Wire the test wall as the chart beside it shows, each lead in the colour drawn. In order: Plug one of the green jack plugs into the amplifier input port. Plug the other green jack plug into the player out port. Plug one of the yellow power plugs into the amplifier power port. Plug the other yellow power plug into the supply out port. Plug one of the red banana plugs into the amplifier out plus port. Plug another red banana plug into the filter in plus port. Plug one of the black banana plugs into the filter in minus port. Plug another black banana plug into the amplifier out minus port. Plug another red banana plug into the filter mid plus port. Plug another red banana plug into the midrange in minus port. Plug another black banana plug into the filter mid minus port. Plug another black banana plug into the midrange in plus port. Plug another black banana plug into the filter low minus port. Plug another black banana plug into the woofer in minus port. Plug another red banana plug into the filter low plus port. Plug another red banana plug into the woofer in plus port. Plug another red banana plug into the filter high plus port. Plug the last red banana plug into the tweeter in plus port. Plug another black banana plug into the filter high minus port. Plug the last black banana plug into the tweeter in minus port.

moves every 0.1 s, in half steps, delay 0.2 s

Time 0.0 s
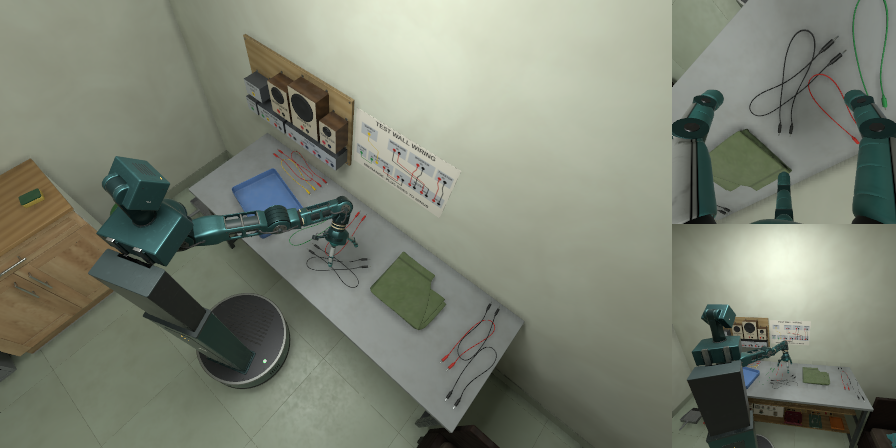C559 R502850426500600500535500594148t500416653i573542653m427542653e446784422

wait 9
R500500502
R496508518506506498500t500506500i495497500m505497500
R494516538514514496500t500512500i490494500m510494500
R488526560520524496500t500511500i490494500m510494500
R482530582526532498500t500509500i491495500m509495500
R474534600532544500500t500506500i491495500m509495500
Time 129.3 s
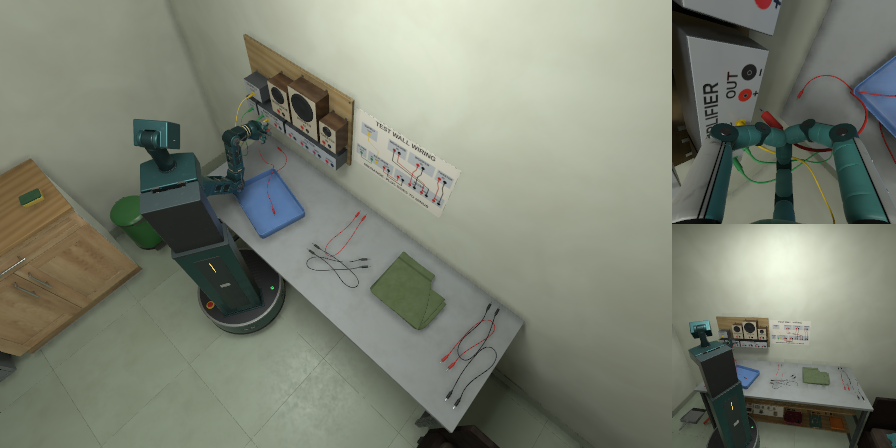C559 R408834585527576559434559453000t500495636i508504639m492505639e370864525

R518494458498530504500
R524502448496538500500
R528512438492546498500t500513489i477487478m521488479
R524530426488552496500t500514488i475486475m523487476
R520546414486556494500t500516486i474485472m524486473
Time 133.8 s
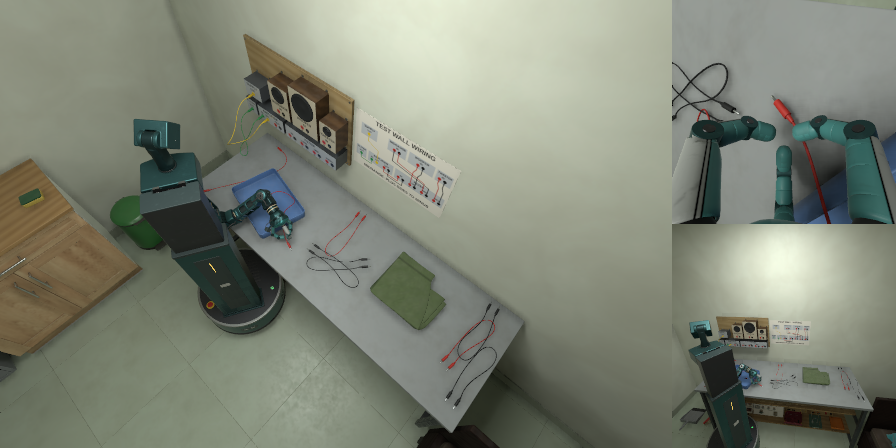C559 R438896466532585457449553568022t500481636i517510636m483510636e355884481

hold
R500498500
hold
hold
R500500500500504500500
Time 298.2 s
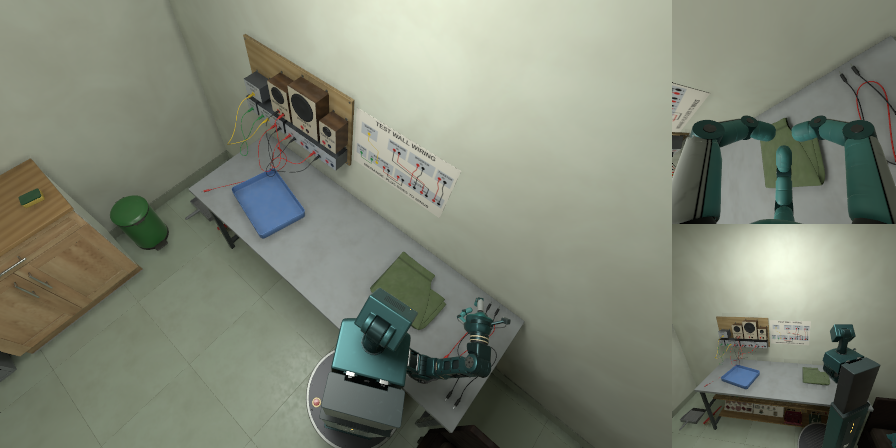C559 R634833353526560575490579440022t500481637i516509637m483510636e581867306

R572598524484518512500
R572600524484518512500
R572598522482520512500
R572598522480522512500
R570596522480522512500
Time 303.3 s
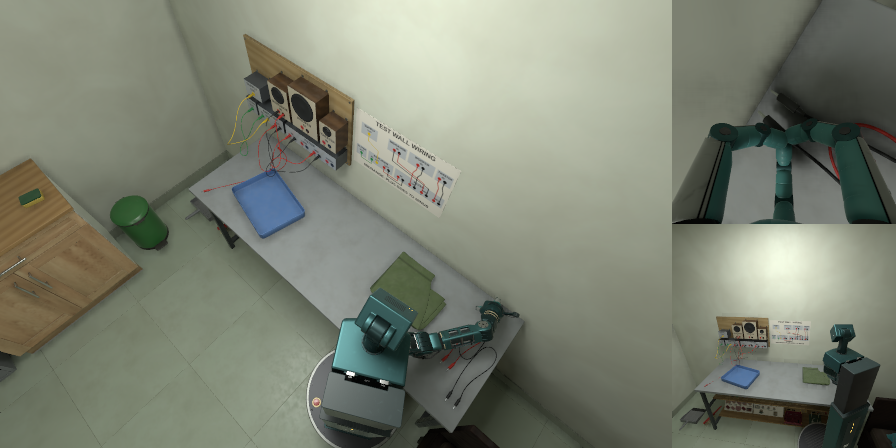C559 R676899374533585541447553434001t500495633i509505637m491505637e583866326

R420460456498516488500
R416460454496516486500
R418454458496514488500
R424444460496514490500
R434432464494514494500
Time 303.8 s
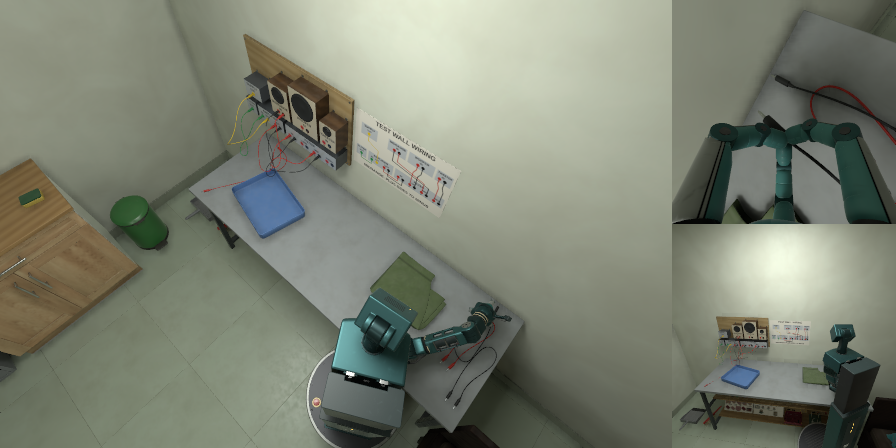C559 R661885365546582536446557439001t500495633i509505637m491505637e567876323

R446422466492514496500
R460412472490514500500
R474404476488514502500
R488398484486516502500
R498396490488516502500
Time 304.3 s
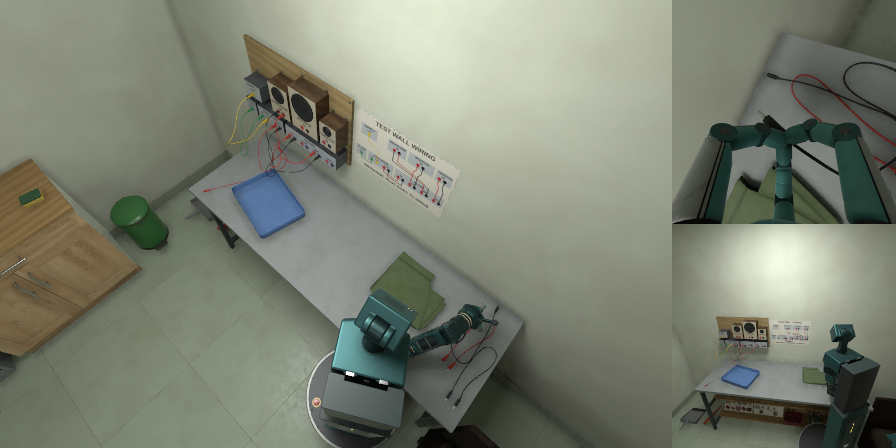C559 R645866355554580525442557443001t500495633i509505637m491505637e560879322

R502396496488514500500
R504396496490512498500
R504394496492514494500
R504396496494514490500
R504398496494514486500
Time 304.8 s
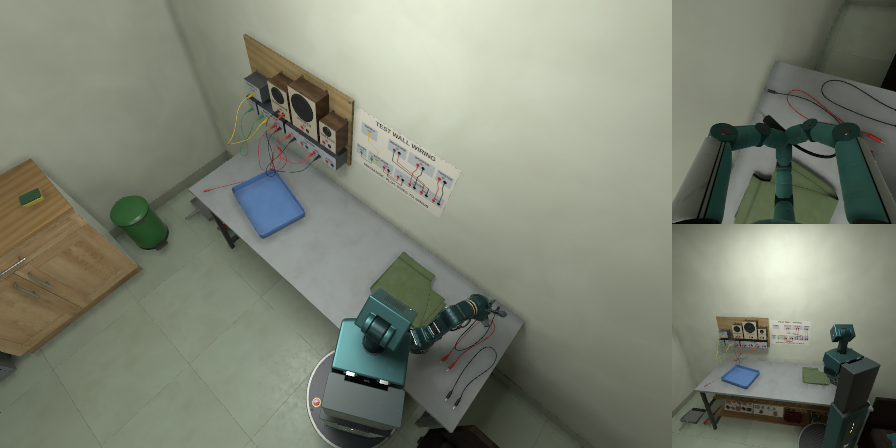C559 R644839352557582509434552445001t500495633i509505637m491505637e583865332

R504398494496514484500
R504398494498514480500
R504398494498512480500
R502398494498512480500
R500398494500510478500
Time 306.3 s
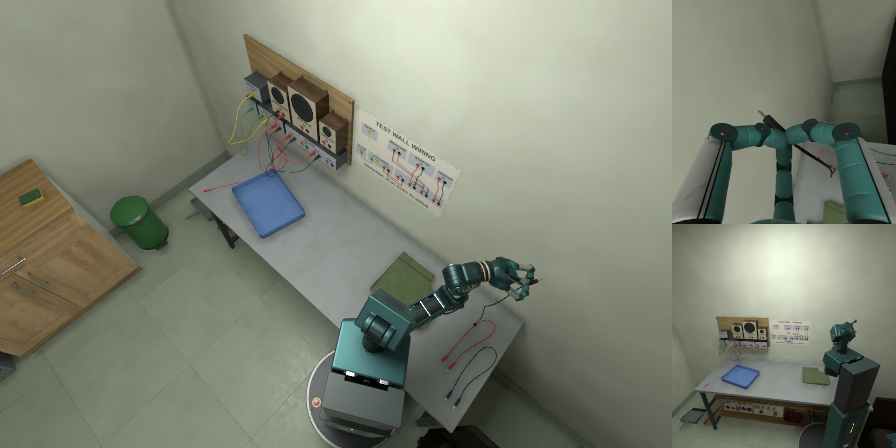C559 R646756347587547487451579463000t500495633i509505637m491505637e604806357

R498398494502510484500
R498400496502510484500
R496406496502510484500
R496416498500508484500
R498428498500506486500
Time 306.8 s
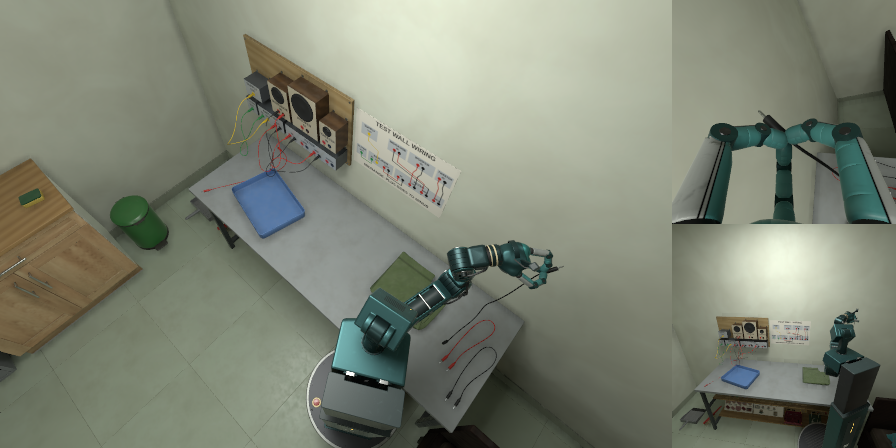C559 R646729345591536479459586469000t500495633i509505637m491505637e601787361

R498438498502504490500
R500452498502504492500
R500464498500502492500
R500480500
hold
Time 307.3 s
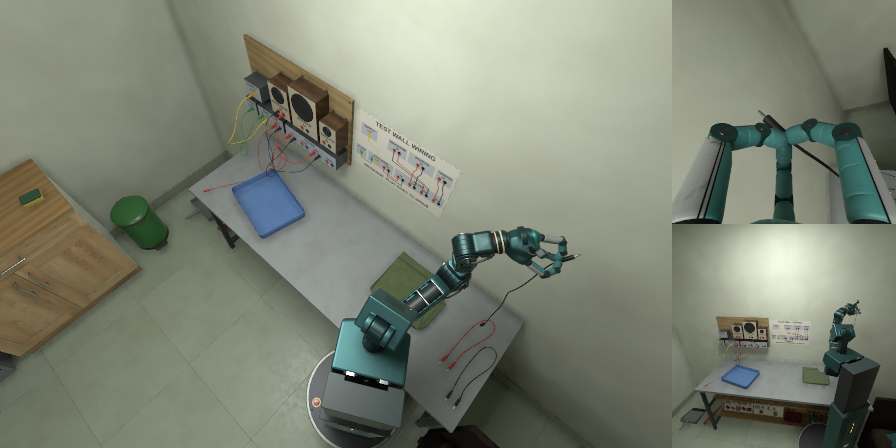C559 R646710344593527474466590473000t500495633i509505637m491505637e597775362

hold
hold
hold
R498500498
hold
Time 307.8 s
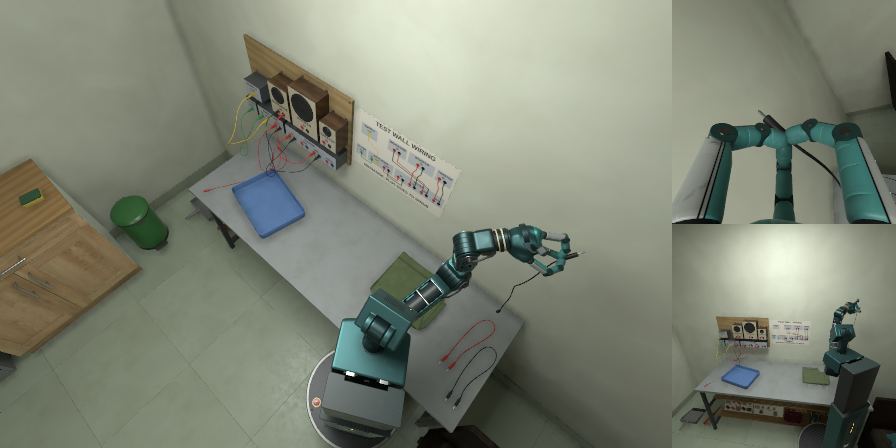C559 R646708344593525474468591472000t500495633i509505637m491505637e597774362

hold
hold
hold
hold
hold
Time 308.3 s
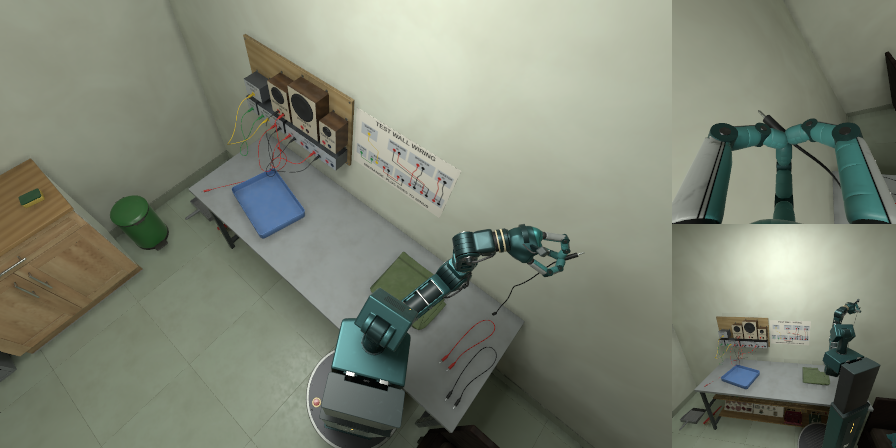C559 R646708344593525474468591472000t500495633i509505637m491505637e597774362

hold
hold
hold
hold
hold
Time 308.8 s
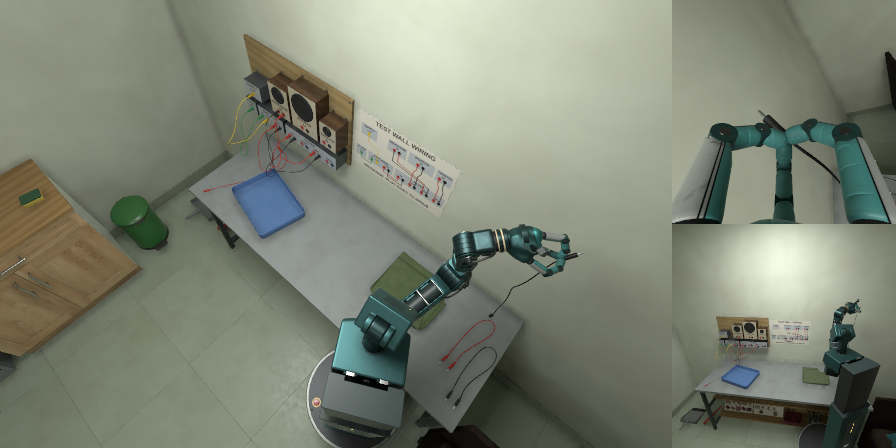C559 R646708344593525474468591472000t500495633i509505637m491505637e597774362

hold
hold
hold
hold
hold
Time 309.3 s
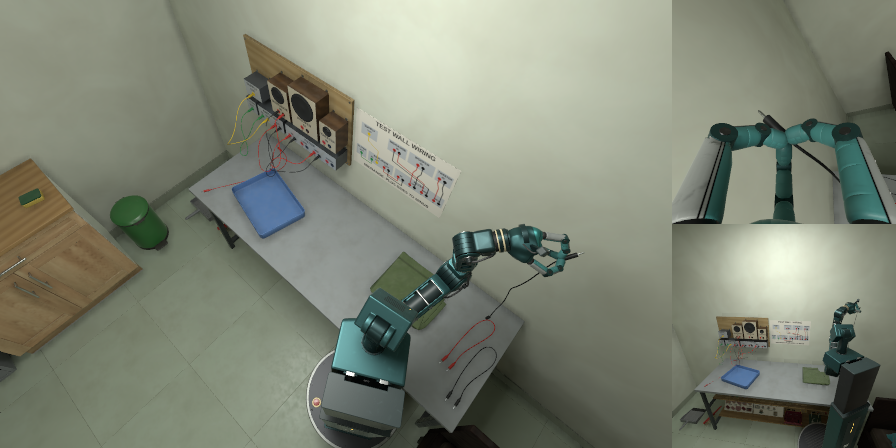C559 R646708344593525474468591472000t500495633i509505637m491505637e597774362

hold
hold
hold
hold
hold
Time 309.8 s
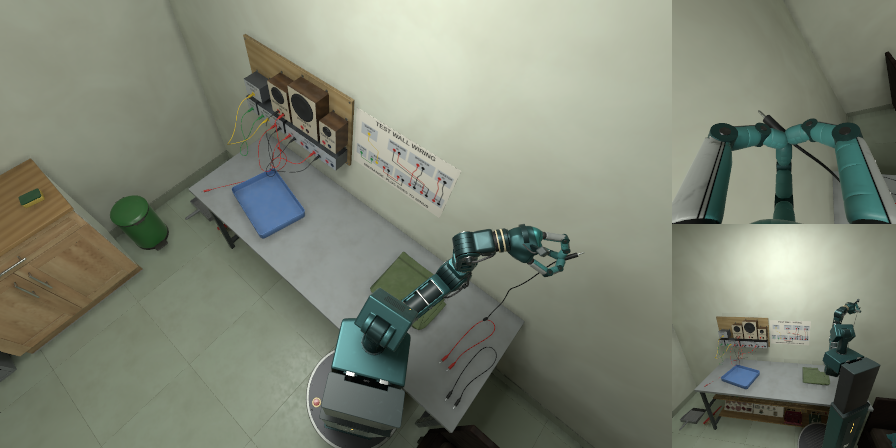C559 R646708344593525474468591472000t500495633i509505637m491505637e597774362

hold
hold
hold
hold
hold
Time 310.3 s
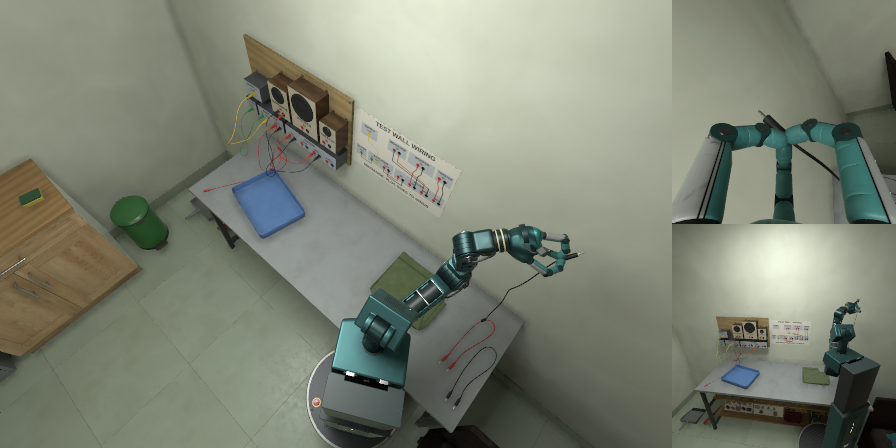C559 R646708344593525474468591472000t500495633i509505637m491505637e597774362

hold
hold
hold
hold
hold
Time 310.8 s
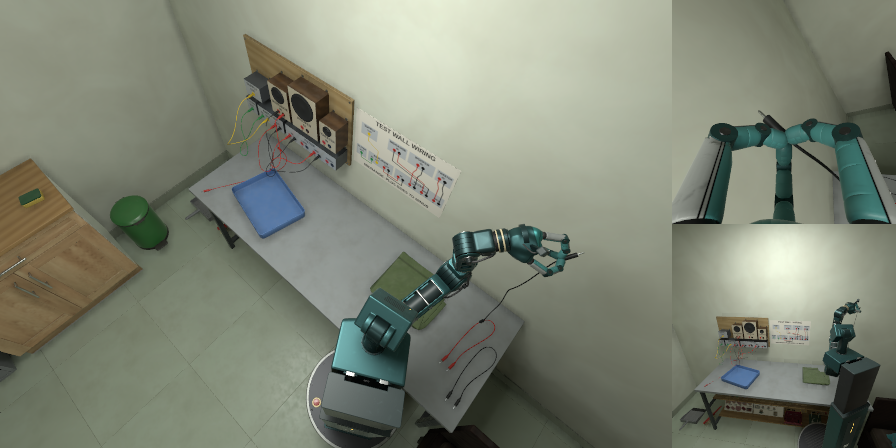C559 R646708344593525474468591472000t500495633i509505637m491505637e597774362

hold
hold
hold
hold
hold
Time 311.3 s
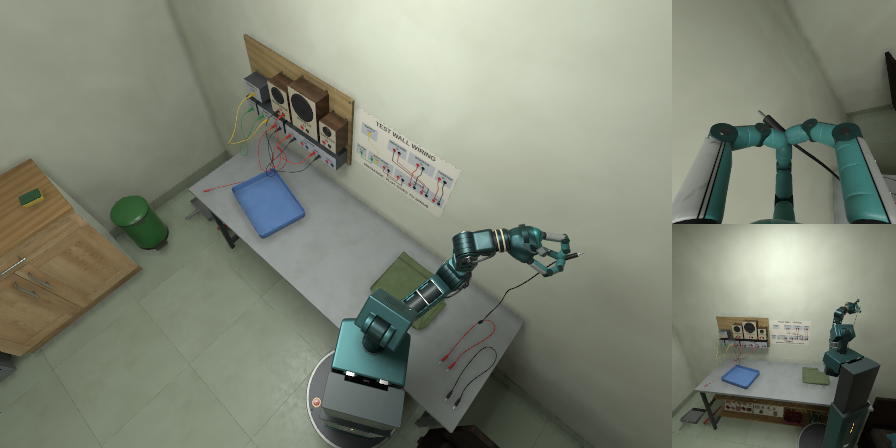C559 R646708344593525474468591472000t500495633i509505637m491505637e597774362

hold
hold
hold
hold
hold
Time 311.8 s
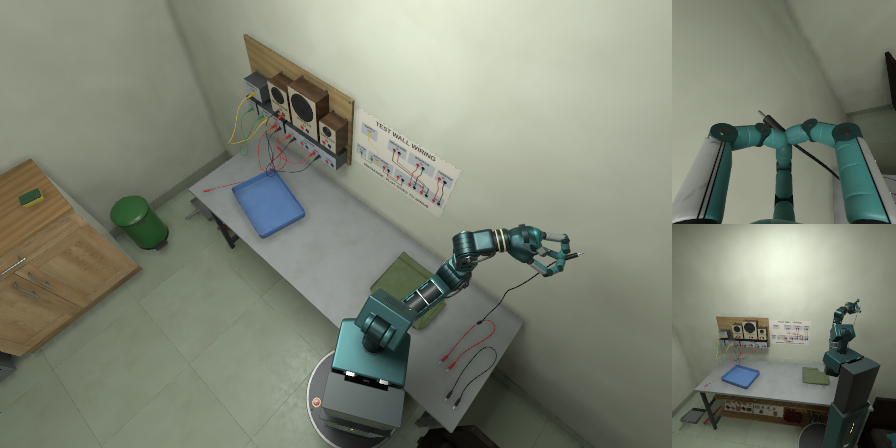C559 R646708344593525474468591472000t500495633i509505637m491505637e597774362

hold
R498504482500504500500
R496508460500508500500
R494512430498510502500
R494516408496512502500
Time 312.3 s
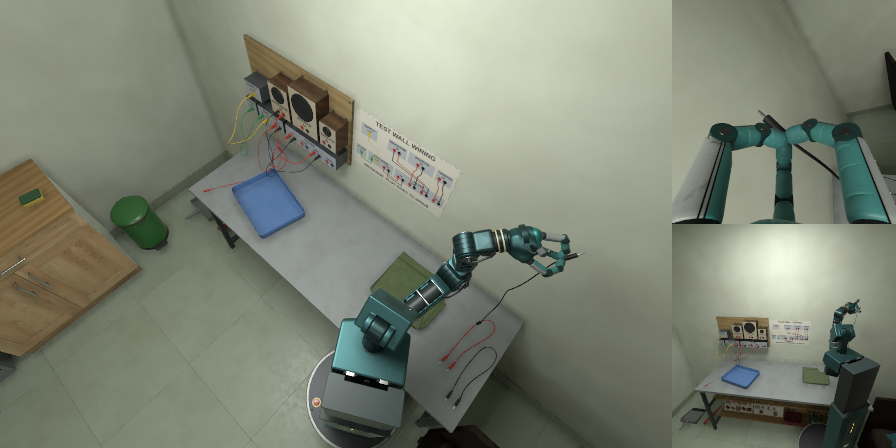C559 R645708343593525473468591473000t500495633i509505637m491505637e598774361

R494518388496516502500
R492522378496520502500
R490522374496522502500
R490522374496524504500
R490522372496526504500
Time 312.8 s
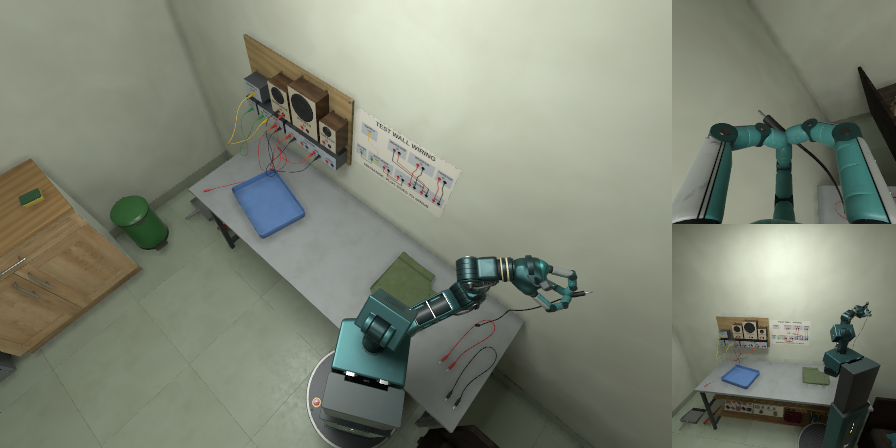C559 R644712318588525460464590474000t500495633i509505637m491505637e607776344

R490522372496528504500
R490522374496528504500
R488520376498528504500
R488522374498528504500
R488522374496528504500
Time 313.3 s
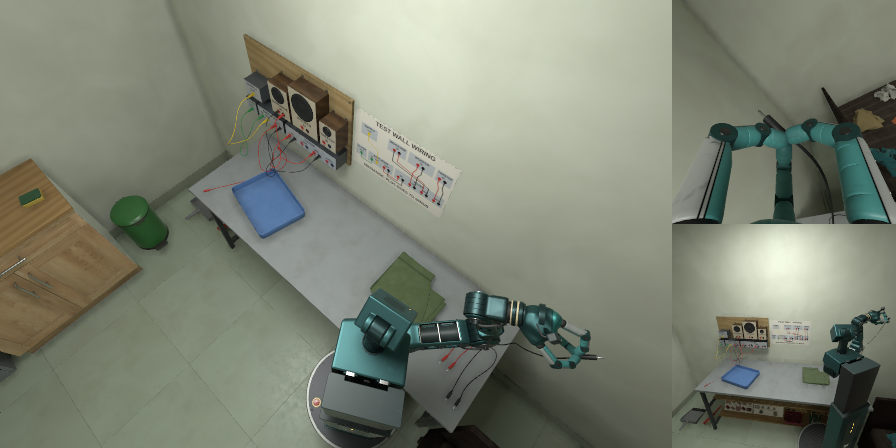C559 R641718283576525440455587481000t500495633i509505637m491505637e613781314

R488522374496526504500
R488522374498526504500
R486524374498526506500
R486524376496524506500
R488520386496520506500
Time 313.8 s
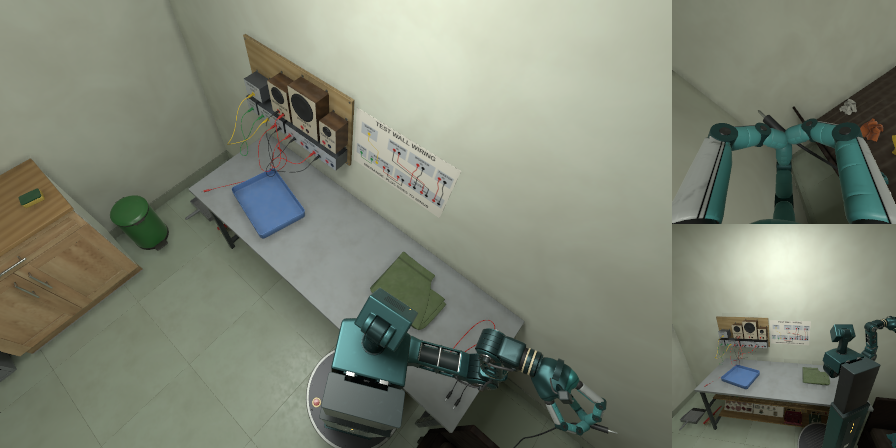C559 R637724249557526422448585491000t500495633i509505637m491505637e609789287

R490520396498518508500
R492518410498514508500
R492516424498510506500
R494512440498508504500
R494508456500508502500
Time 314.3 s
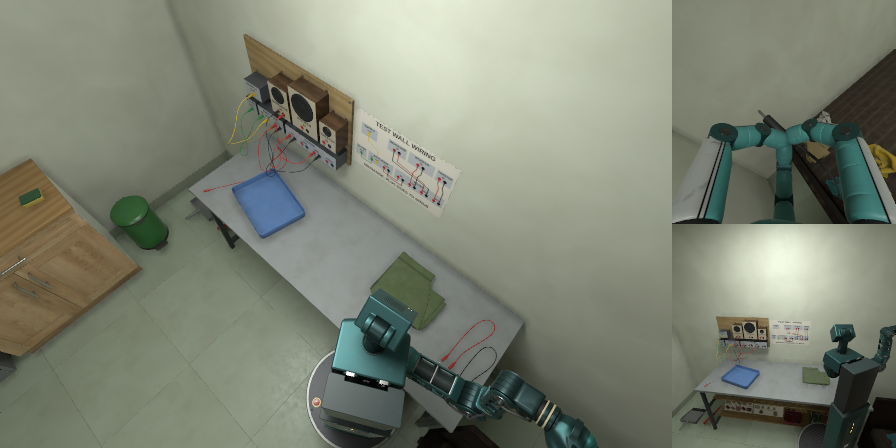C559 R634730219540528413442581499000t500495633i509505637m491505637e601794269

R496504478
R498500494
hold
hold
hold
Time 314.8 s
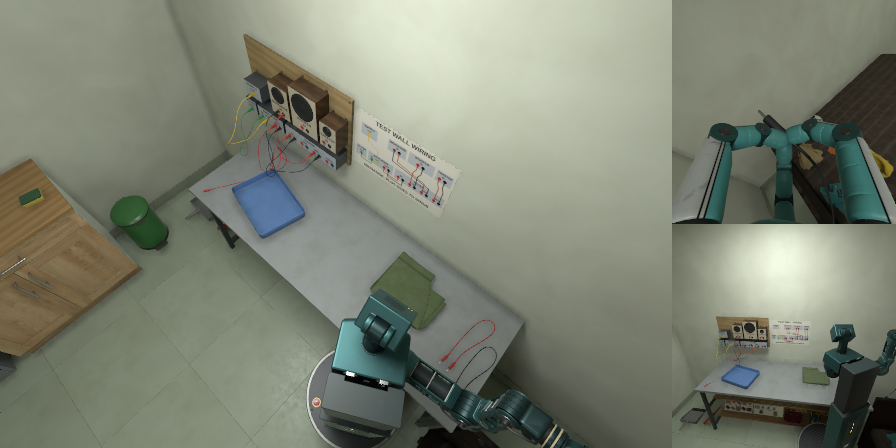C559 R633732209535529411440580502000t500495633i509505637m491505637e597796264

hold
hold
B497500495
B491500485
B485500470
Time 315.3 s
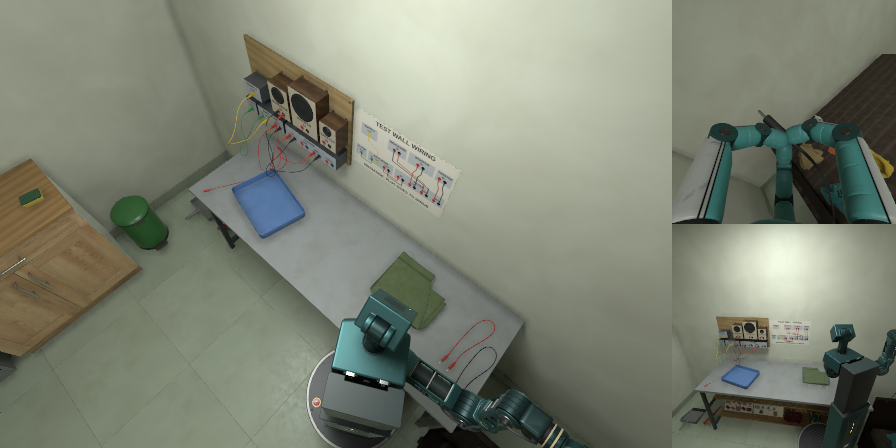C559 R633732209535529411440580502000t500495633i509505637m491505637e597796264

B478501455
R496502490 B472502443
R496500492 B467502433
B463503425
R496498498 B460504418
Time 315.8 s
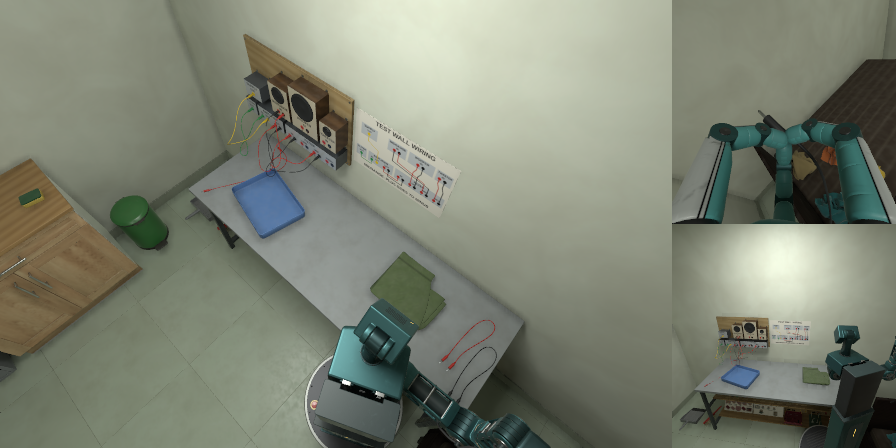C559 R621732191526528408441580508000t500495633i509505637m491505637e591796249

B457504414
B456505415
R496500500 B456505416
B457505419
B459504425
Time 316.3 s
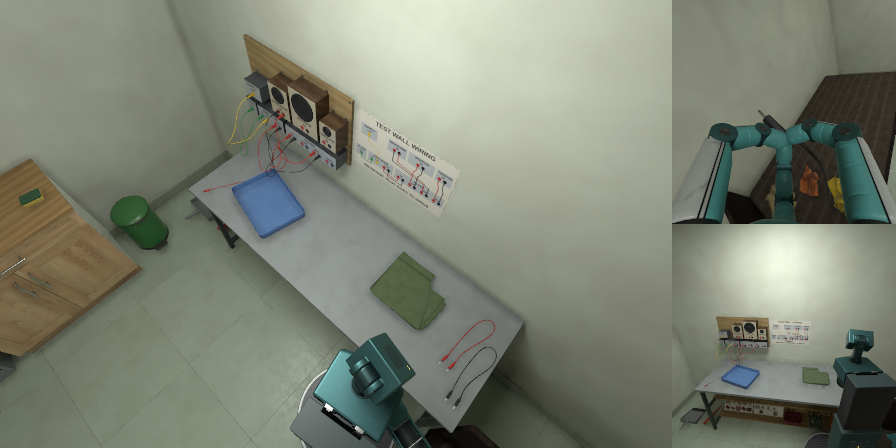C559 R581732147500529404445580524000t500495633i509505637m491505637e568796212

B462504432
B467504441
B472503451
R504498506 B478503465
B485502476
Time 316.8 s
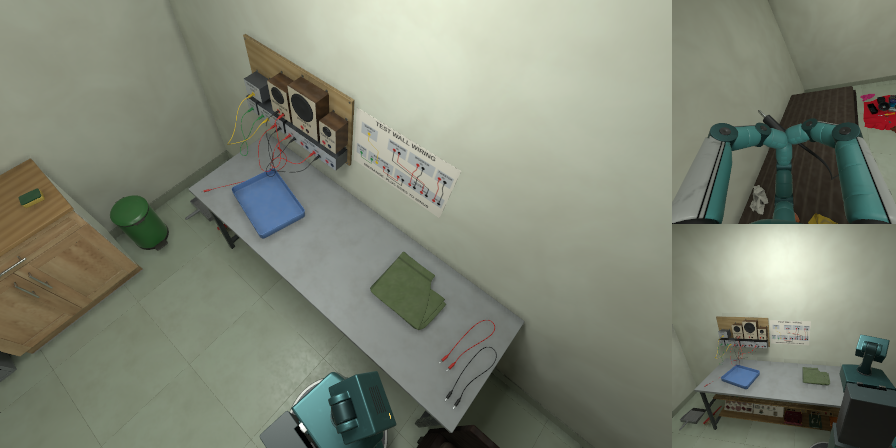C559 R530732118474529408454580538000t500495633i509505637m491505637e536796184

R508498506 B492502487
B496502498
R508498504 B496502508
B492502518
B486501530
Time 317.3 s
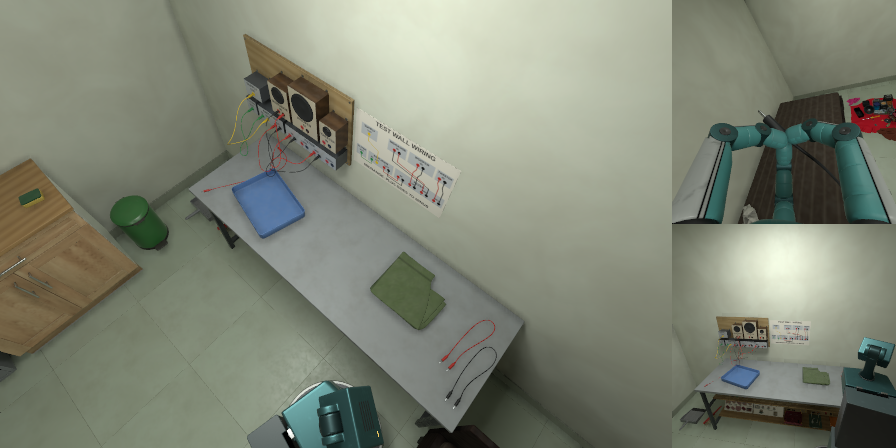C559 R514732112467529410457580541000t500495633i509505637m491505637e525796177

B480501543
R496500498 B475501555
R500500500 B472500565
R504500500500498500500 B468499577
B465498584
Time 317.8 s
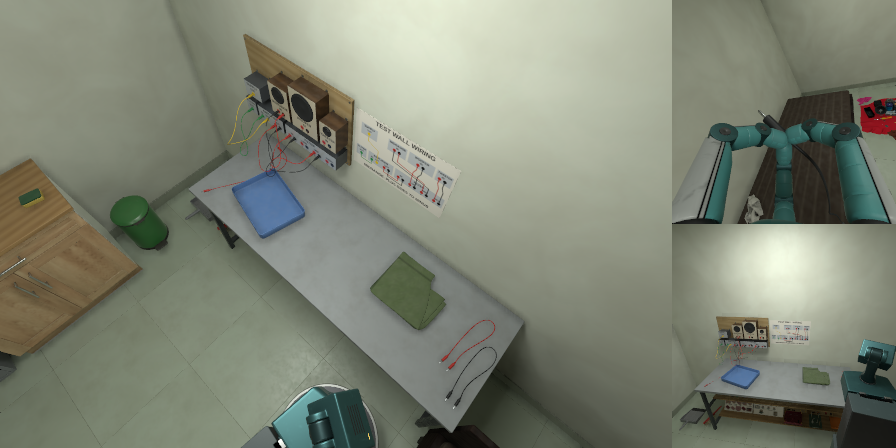C559 R521732110476529407453580537000t500495633i509505637m491505637e525796176

B463498589
B461497591
B460496593
B459496593
B460496590
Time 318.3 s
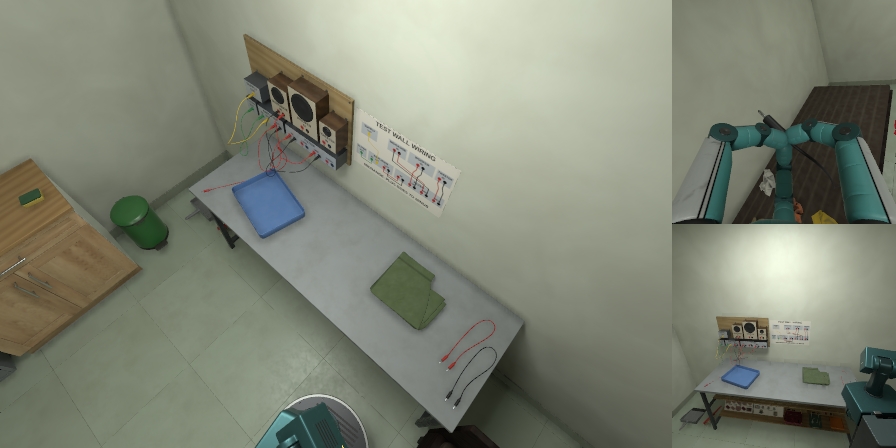C559 R543732111502529404445580523000t500495633i509505637m491505637e530796175

B461496586
B464496581
B466496575
B469497566
B473497556
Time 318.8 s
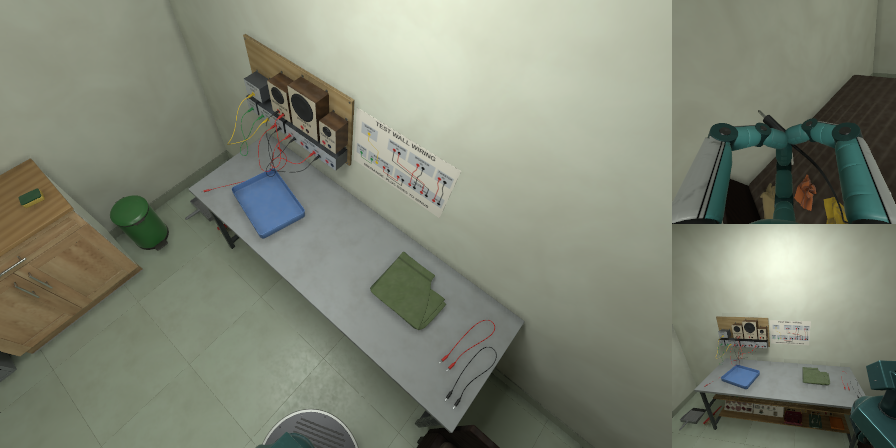C559 R567732119530529409440580505000t500495633i509505637m491505637e535796176

R500500500 B478497546
B483498535
R498500502 B487498523
B493498512
B499498504
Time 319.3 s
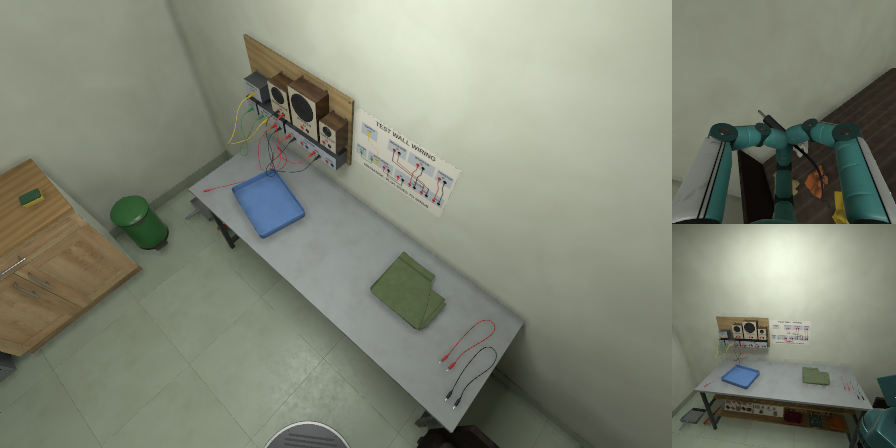C559 R581732128548529417441580494000t500495633i509505637m491505637e538796178

B504498501
R500498504 B509498504
B514498508
B520499513
B525499518
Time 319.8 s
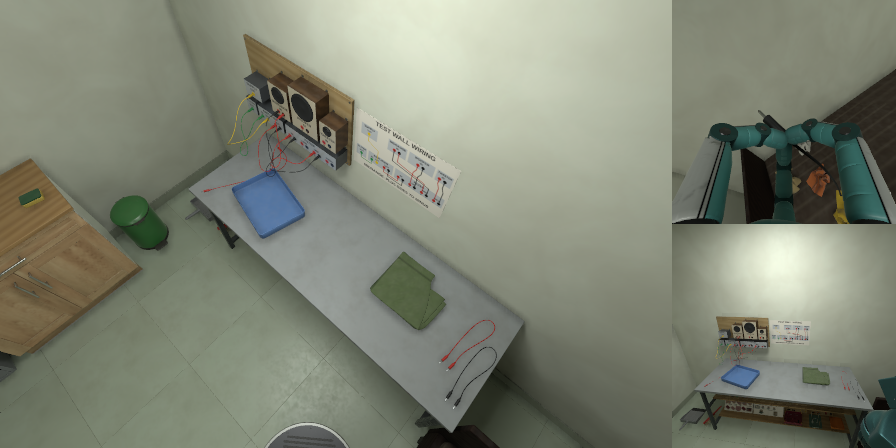C559 R582732130550529418441580492000t500495633i509505637m491505637e539796179

B529499521
B533499525
B538500529
B543500532
R500498506 B547501534
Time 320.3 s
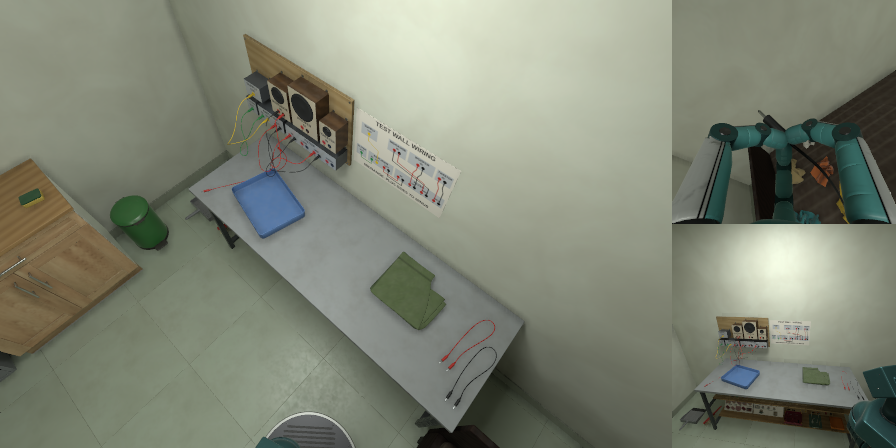C559 R586732149553529420441580490000t500495633i509505637m491505637e540796196

B551502536
B555502537
B559502537
B562503539
B564504541
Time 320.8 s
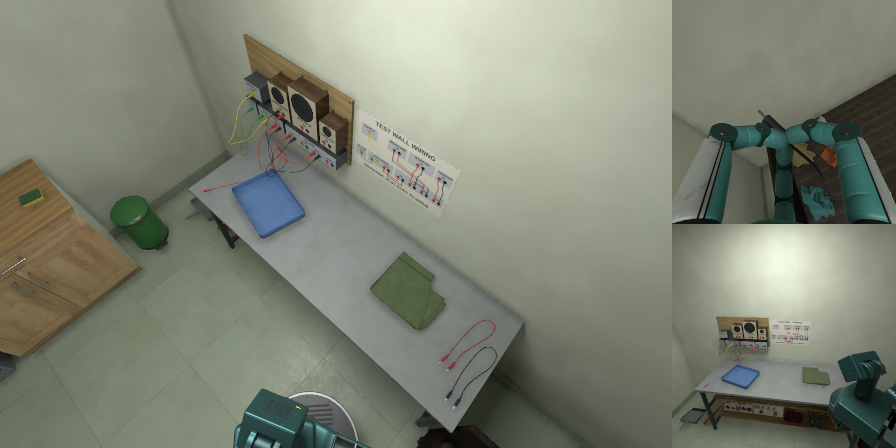C559 R592732187560529426442580484000t500495633i509505637m491505637e541796229

B567504540
R498500502 B570504539
B572504539
B573504540
B575504539
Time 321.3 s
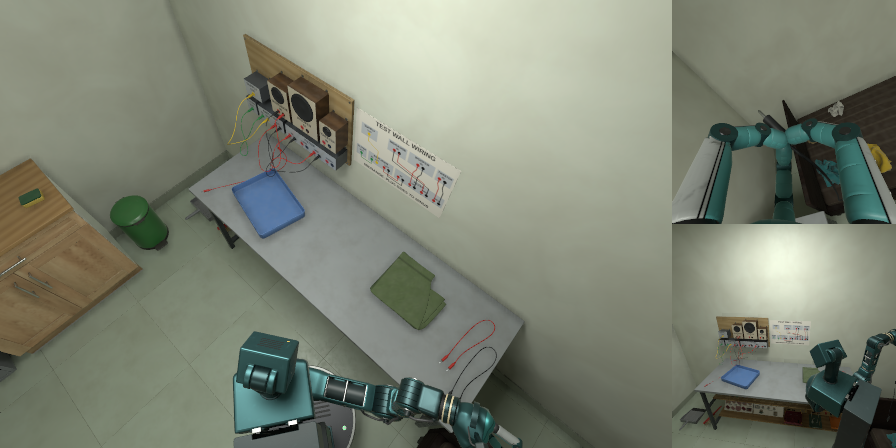C559 R594732240570529435445580476000t500495633i509505637m491505637e538796275

B576504538
B576504538
B577504539
B577504538
B576504537
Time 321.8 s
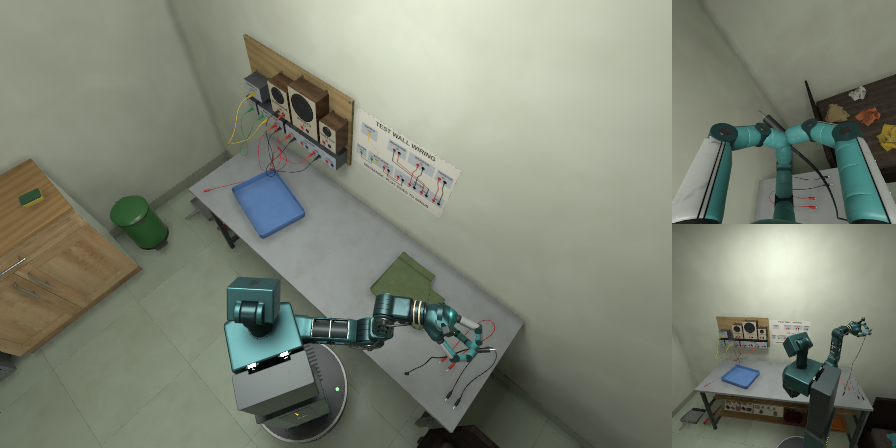C559 R587732299579529446449580468000t500495633i509505637m491505637e526796325

B576504537
B575503537
B573503536
B571503536
B569503536
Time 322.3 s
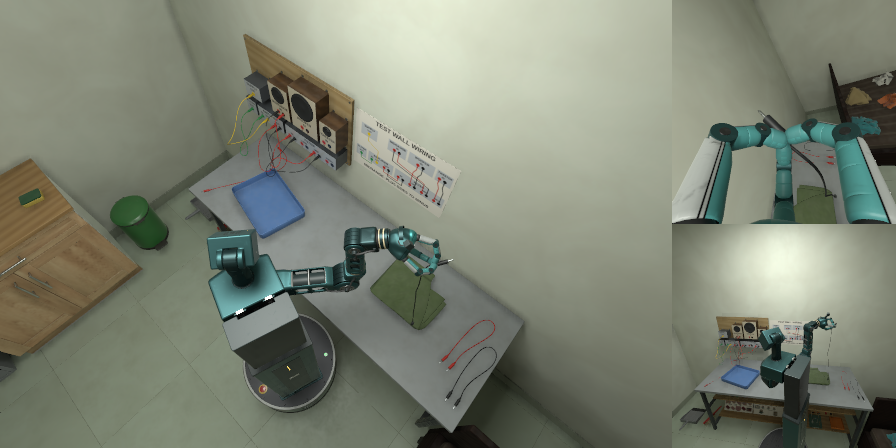C559 R570732357586529458455580461000t500495633i509505637m491505637e507796374

B567503534
B564503533
B561503530
B559502528
B555502525
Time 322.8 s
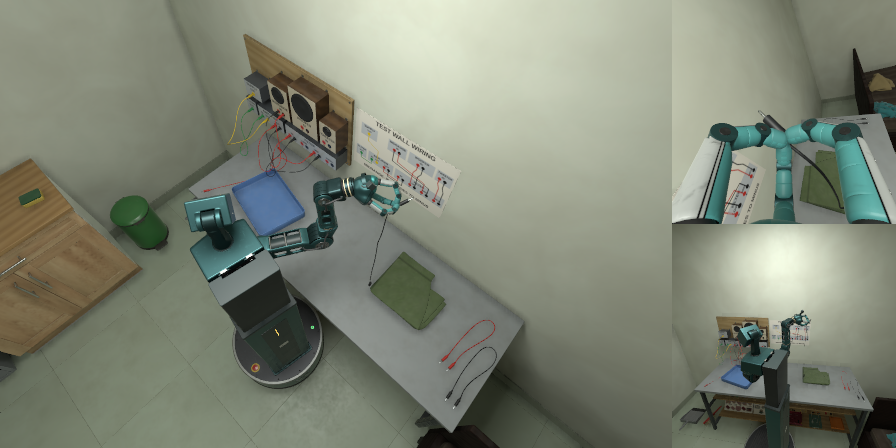C559 R548732407591529471460580455000t500495633i509505637m491505637e483796415

B551502523
B547501522
B543501518
R502500494 B538501517
B533501515
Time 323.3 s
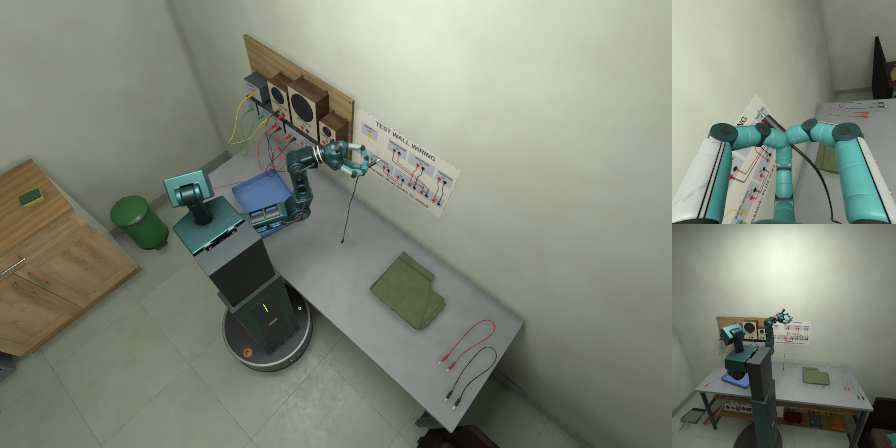C559 R526732444594528480466580451000t500495633i509505637m491505637e461796445

B529500511
B525500508
B519500507
B514500507
B509500505
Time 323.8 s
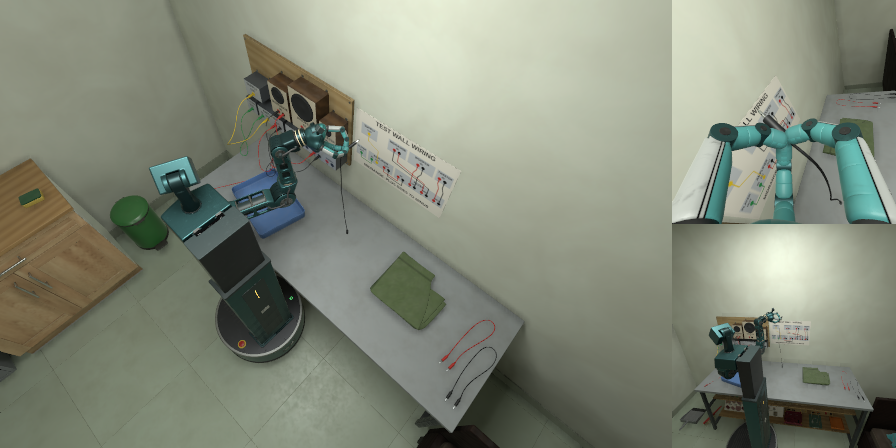C559 R511732464595528486469580449000t500495633i509505637m491505637e446796461

B505500503
hold
hold
hold
hold
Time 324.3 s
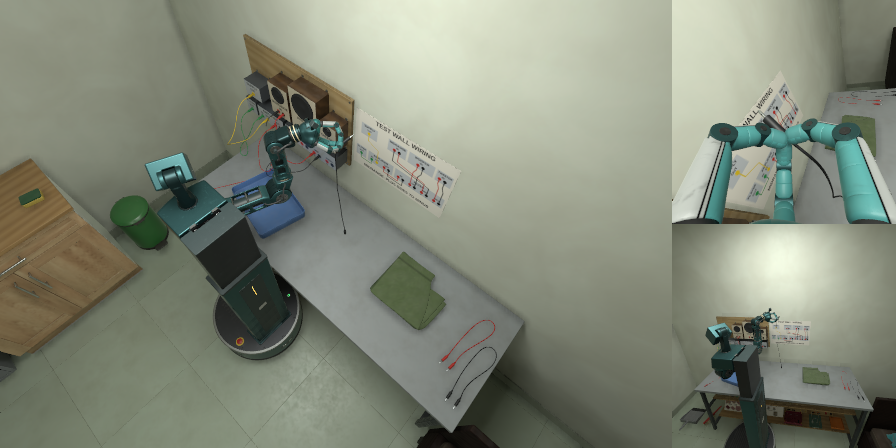C559 R508732468595529487469580449000t500495633i509505637m491505637e442796465

B500500500
hold
hold
hold
hold
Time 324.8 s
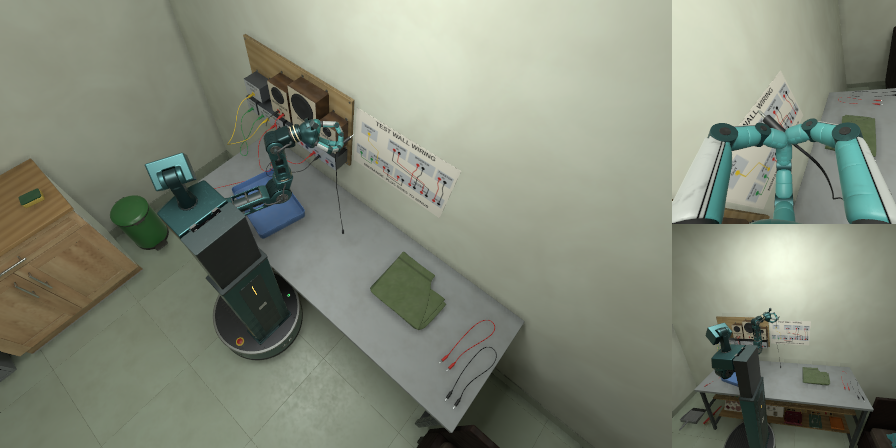C559 R508732468595529487469580449000t500495633i509505637m491505637e442796465

hold
hold
hold
hold
hold
